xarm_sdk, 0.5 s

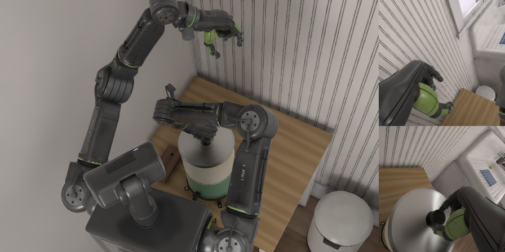R 398 0 376, 0 0 -100, 45 -89 0, 17, tips 16 24 124, 15 67 126, 7 45 63, -10 43 56, -22 42 51. L 480 -63 749, -5 -27 -96, -68 71 -17, 33, tips 15 -14 124, 15 -80 126, 6 -43 74, -10 -40 66, -21 -39 60. Base. Camera -293 -366 1771, 44 26 -86, 36 -93 -10
right.set_servo_cartesian([398.1, -0.5, 376.3, 180.0, 0.3, 26.6])
right.set_gripper_position(149)
right.move_thumb(15.7, 24.0, 124.2)
right.move_index(14.9, 67.0, 125.7)
right.move_middle(6.7, 44.7, 63.1)
right.move_ring(-10.2, 42.6, 56.1)
right.move_little(-21.8, 41.5, 51.2)
left.set_servo_cartesian([480.0, -63.3, 748.6, -170.1, -12.5, -138.3])
left.set_gripper_position(290)
left.move_thumb(15.3, -13.9, 124.3)
left.move_index(14.8, -80.0, 125.7)
left.move_middle(6.0, -43.2, 74.5)
left.move_ring(-9.9, -40.1, 66.4)
left.move_little(-21.1, -38.9, 59.7)
base.move(0.0, 0.0, 0.0)

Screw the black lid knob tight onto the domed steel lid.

right.set_servo_cartesian([399.1, -1.1, 376.2, 179.9, 0.5, 20.3])
right.set_gripper_position(15)
right.move_thumb(16.5, 39.7, 120.3)
right.move_index(18.0, 49.4, 120.6)
right.move_middle(6.6, 44.8, 63.1)
right.move_ring(-10.7, 42.1, 56.3)
right.move_little(-21.1, 40.8, 51.0)
left.set_servo_cartesian([480.6, -64.5, 748.3, -170.1, -12.6, -138.3])
left.set_gripper_position(288)
left.move_thumb(15.3, -13.6, 124.3)
left.move_index(14.9, -80.3, 125.7)
left.move_middle(6.0, -43.3, 73.8)
left.move_ring(-10.0, -40.4, 65.9)
left.move_little(-20.8, -38.8, 59.7)
base.move(0.1, 0.1, 0.0)
